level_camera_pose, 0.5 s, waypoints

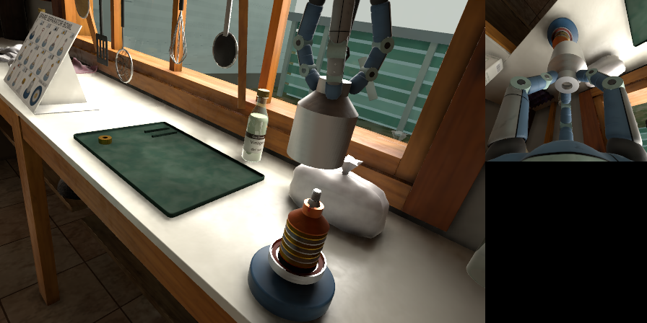R 119 47 364, 16 99 0, 33 -6 94, 32, tips 0 -23 147, 22 13 146, -20 11 146. Base. Camera 351, 7 41 91, 99 -16 0
R530512341516599500533494594032t500500500i500500500m500500500 B500500500

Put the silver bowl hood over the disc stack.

R533519336514599499536496593018t500511495i487491493m512493495
